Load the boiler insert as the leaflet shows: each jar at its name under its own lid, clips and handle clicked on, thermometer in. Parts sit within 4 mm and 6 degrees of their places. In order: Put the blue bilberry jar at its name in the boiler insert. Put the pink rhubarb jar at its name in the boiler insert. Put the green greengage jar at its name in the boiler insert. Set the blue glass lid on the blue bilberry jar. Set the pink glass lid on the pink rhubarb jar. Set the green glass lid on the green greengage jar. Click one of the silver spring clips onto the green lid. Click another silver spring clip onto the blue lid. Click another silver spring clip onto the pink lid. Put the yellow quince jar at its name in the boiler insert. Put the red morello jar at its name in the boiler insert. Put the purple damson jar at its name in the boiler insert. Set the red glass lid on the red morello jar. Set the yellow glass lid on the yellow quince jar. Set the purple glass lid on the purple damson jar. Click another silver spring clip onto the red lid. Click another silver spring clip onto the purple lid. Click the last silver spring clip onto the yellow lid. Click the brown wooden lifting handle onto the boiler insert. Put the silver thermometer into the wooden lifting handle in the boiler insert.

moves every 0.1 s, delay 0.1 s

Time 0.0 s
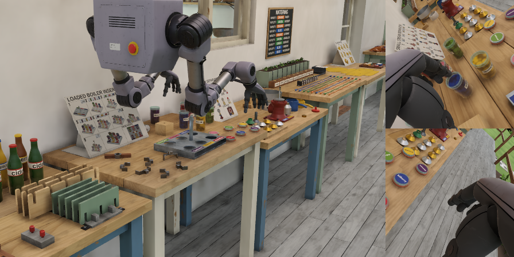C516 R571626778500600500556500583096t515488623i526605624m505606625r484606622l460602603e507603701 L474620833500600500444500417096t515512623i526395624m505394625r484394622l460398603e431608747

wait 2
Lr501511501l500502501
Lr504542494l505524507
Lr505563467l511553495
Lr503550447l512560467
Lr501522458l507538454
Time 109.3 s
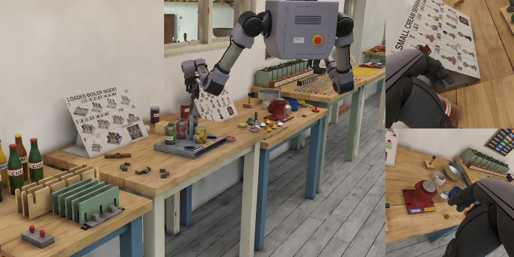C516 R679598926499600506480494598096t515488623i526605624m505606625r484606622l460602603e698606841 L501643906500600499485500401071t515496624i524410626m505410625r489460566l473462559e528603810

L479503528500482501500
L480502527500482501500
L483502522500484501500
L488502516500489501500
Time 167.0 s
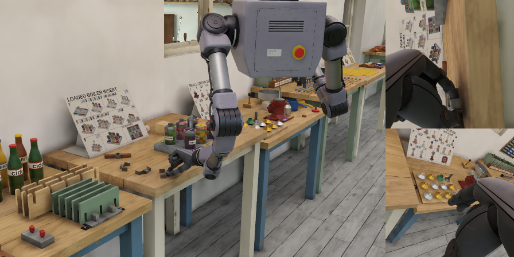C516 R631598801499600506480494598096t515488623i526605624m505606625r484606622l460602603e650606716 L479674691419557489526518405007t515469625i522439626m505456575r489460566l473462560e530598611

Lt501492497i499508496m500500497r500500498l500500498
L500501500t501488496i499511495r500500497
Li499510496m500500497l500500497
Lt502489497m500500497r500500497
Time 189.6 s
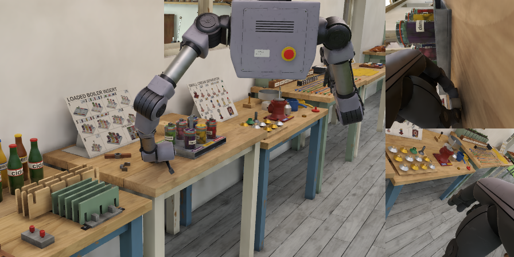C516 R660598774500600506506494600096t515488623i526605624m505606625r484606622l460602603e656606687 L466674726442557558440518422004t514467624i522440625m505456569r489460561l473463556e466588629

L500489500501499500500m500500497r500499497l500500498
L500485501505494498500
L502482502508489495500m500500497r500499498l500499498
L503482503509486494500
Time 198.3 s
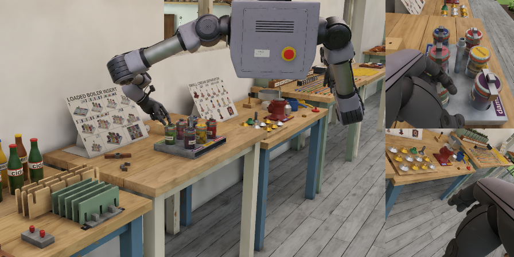C516 R660598774500600506506494600096t515488623i526605624m505606625r484606622l460602603e656606687 L469639754554580474472488405018t515476624i522431626m505456573r489460564l473462558e436566670

L458520482499491501500
L459521478499491501500
L463520474500492501500
L467520470500492501500
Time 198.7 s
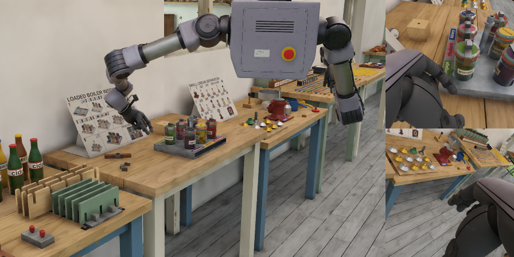C516 R660598774500600506506494600096t515488623i526605624m505606625r484606622l460602603e656606687 L448650744557580482486487402018t515476624i522431626m505456574r489459566l473462559e434560667

L470520466500491501500
L472520462500491501500
L475519460500492501500
L477518459500492501500
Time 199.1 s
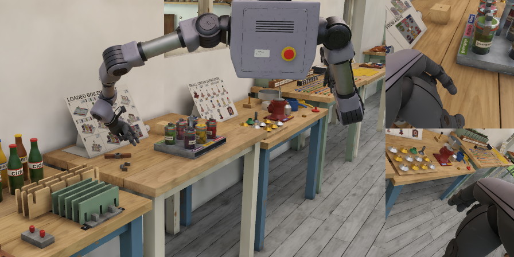C516 R660598774500600506506494600096t515488623i526605624m505606625r484606622l460602603e656606687 L437657730557581489498488401018t515476624i522431626m505456574r489459566l473462559e433557665

L478518458500491501500
L479518459499491500500
L483515466499493500500
L488511476500496500500
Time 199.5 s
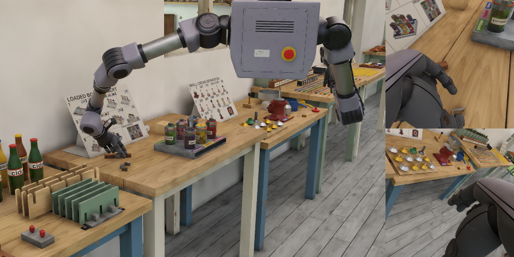C516 R660598774500600506506494600096t515488623i526605624m505606625r484606622l460602603e656606687 L427665713558581496511487401018t515476624i522431626m505456574r489459566l473462559e434559659

L493507486500498501500
hold
hold
hold
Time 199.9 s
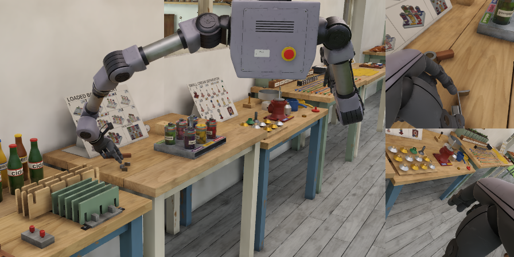C516 R660598774500600506507494600096t515488623i526605624m505606625r484606622l460602603e656606687 L425667708557582498514488402018t515476624i522431626m505456574r489459566l473462559e435561656

L499511500t500499500i500501500
L499522500499501500500t500496500i500505500
L502519501
L500509501500500500500t500496500i500505500
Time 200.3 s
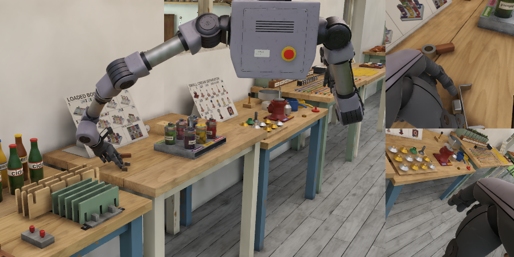C516 R660598774500600506507494600096t515488623i526605624m505606625r484606622l460602603e656606687 L425673708558582497513487402014t515474624i522434626m505456574r489459566l473462559e438568657

Lt500497500i500505500
Lt500497500i500505500
Lt500497500i500505500
Lt500497500i500505500
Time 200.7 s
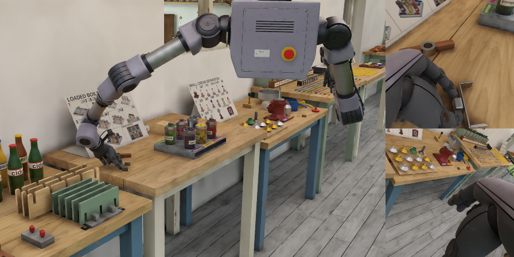C516 R660598774500600506506494600096t515488623i526605624m505606625r484606622l460602603e656606687 L425675708558582497513487402007t515470624i522440626m505456574r489459566l473462559e440571657

Lt500499500i500502499
L500501500t501495499i500506498m500500499r500500499l500500499
Lt501490497i499510496m500500497r500500497l500500497
Lt501489497
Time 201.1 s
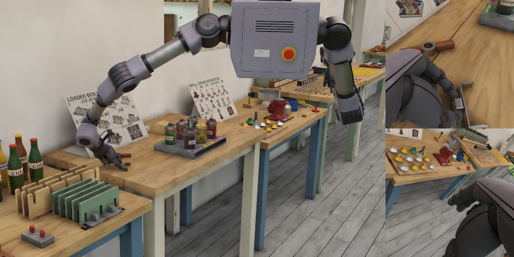C516 R660598774500600506507494600096t515488623i526605624m505606625r484606622l460602603e656606687 L425675708557582497513487402006t515470624i521441625m505456573r489459566l473462558e440571657

Lt501488497i499511496m500500497r500500497
L500499500m500500497r500500497l500500498
L500494500m500500497l500500498
L500488500m500500497r500500497l500500498
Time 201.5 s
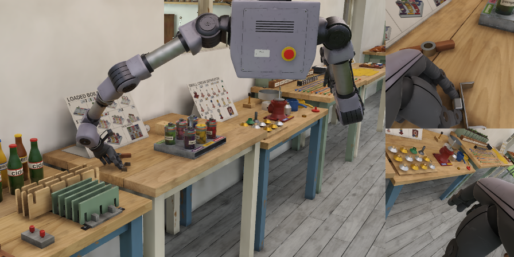C516 R660598774500600506506494600096t515488623i526605624m505606625r484606622l460602603e656606687 L425674708558582497514487402005t514469624i521441625m505456569r489459561l473462555e440571657

L500482500t503490497m500500497l500499498
L500480500m500500497r500499497l500499498
L500487500
Lm500500497r500499498l500499498
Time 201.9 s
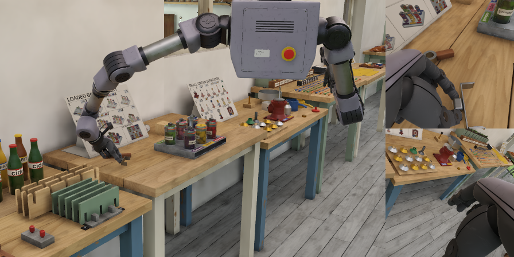C516 R660598774500600506506494600096t515488623i526605624m505606625r484606622l460602603e656606687 L425667708557582497514487402005t514469624i521442625m505456566r488459558l473461553e435562657

hold
Lm500499498r500499498l500499499
B500499500
B496492500
B488479500
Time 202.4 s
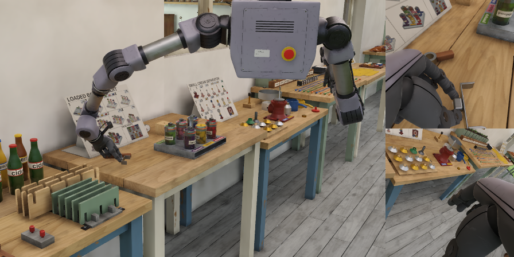C516 R660598774500600506507494600096t515488623i526605624m505606625r484606622l460602603e656606687 L425667708557582497514487402005t514469624i521442625m505455563r488457556l472460551e435560657

B480466500
B475458500
B475457500
B478461500
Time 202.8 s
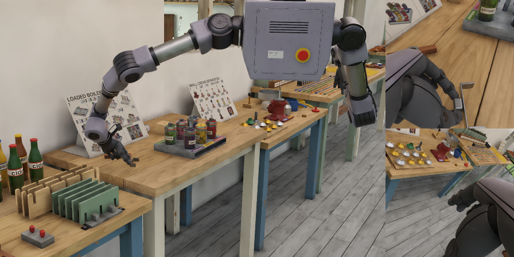C516 R673598765500600506507494600096t515488623i526605624m505606625r484606622l460602603e668606679 L437667700558582497513487402005t514469624i521442625m505455563r488457555l472460551e448561648

B483470500
B491484500
hold
hold
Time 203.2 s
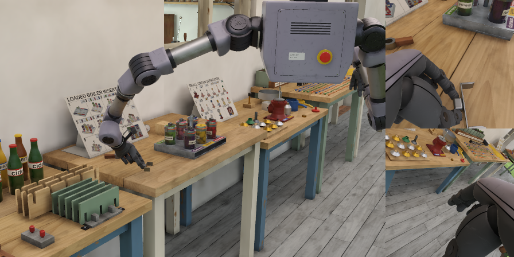C516 R686598757500600506506494600096t515488623i526605624m505606625r484606622l460602603e681606670 L451667691558582497514487402005t514469624i521442625m505455563r488457555l472460551e460561640

hold
hold
hold
L500498503499501500500
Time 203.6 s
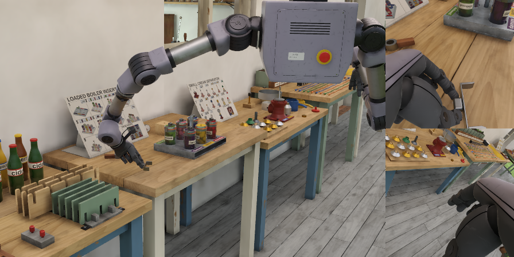C516 R685598757500600506506494600096t515488623i526605624m505606625r484606622l460602603e681606670 L450667692557582497514487402005t514469624i521442625m505455563r488457555l472460551e460561640

L501489519497506502500
L501480537494512504500
L501479544493513505500
L502483540495512506500
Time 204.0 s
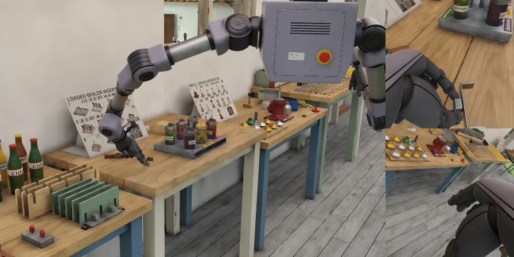C516 R685598757500600506507494600096t515488623i526605624m505606625r484606622l460602603e681606670 L450662699555583488505482402005t514469624i521442625m505455563r488457555l472460551e458557645

L502485537496512506500
L501485538497511507500
L502485539499511508500
L503485539500511509500
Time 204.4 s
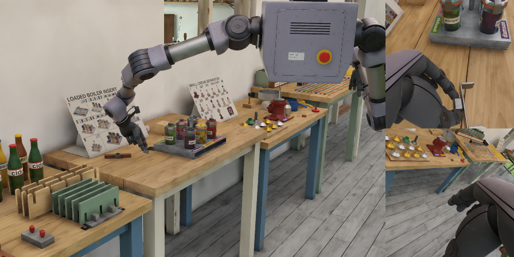C516 R685598757500600506507494600096t515488623i526605624m505606625r484606622l460602603e681606670 L450655716543586473489475404005t514469624i521442625m505455563r488457555l472460551e458559651

L505483543501512510500
L507482545502512512500t504489497
L512481544504512513500
L516480542506512514500
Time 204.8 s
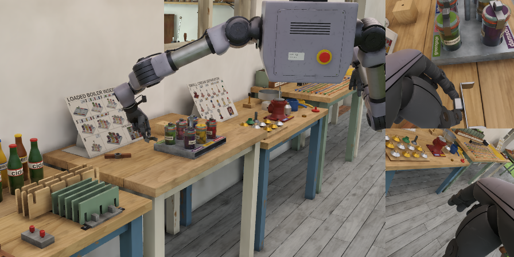C516 R685598757500600506507494600096t515488623i526605624m505606625r484606622l460602603e681606670 L452648734525592468476474406005t515469624i521441625m505455563r488457555l472460551e462567658

L520481538507510514500
L524481535508509514500
L529481532509508514500
L532481528510507514500
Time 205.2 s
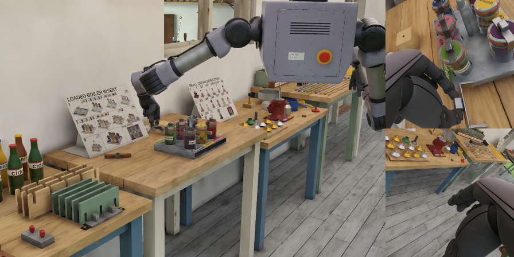C516 R685598757500600506507494600096t515488623i526605624m505606625r484606622l460602603e681606670 L459639752500597476467477409006t516469624i521441625m505455563r488457555l472460551e467575664

L534482523511507514500
L534485518511506513500
L536486516512505513500
L536487514512504513500
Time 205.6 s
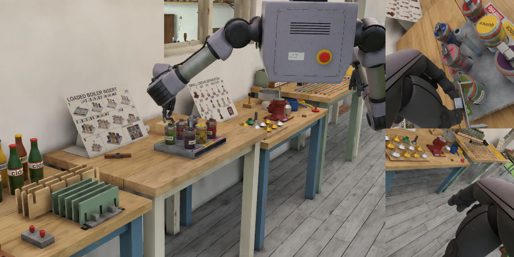C516 R685598757500600506507494600096t515488623i526605624m505606625r484606622l460602603e681606670 L473631763478597492461484409006t516469624i521441625m505455563r488457555l472460551e475586665

L536488511512503513500
L536489510513502512500t501489497
L536491510513501512500
L535494510513501512500
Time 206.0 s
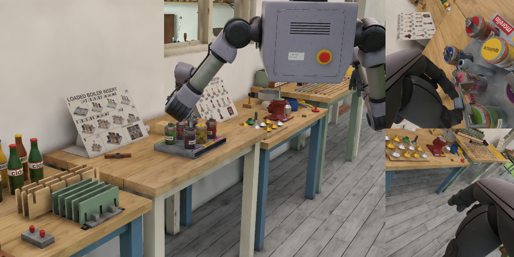C516 R685598757500600506507494600096t515488623i526605624m505606625r484606622l460602603e681606670 L489626769460591512459494409006t516469624i521441625m505455563r488457555l472460551e493601665

L535498510513501512500
L534502509513500512500
L532510509513499512500
L528517507513499512500
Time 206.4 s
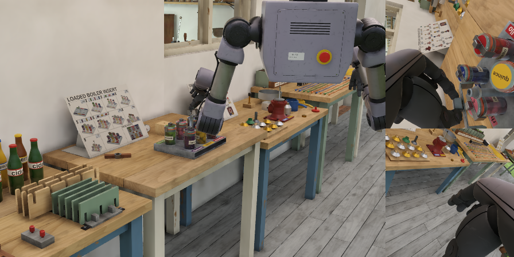C516 R685598757500600506507494600096t515488623i526605624m505606625r484606622l460602603e681606670 L504624774445578529459505409005t515469624i521441625m505455563r488457555l472460551e522613664

L519523505512499511500
L512525502511499509500
L506521501509499507500
L503515500506500504500
